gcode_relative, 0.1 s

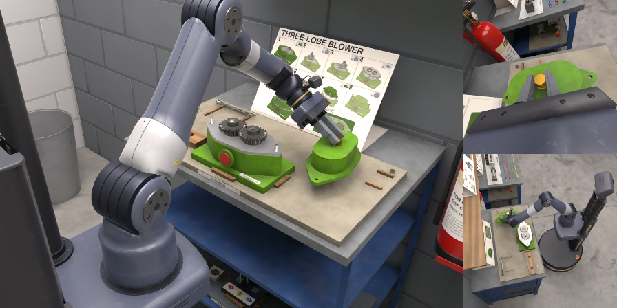R 614 -72 134, 18 -79 -59, -98 -22 0, 24. Base. Camera -256 -579 685, 59 61 -53, 72 -70 0

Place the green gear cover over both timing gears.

G91 G1 X-6.0 Y9.8 Z10.6 A-0.1 B-0.1 C3.6 S1.4
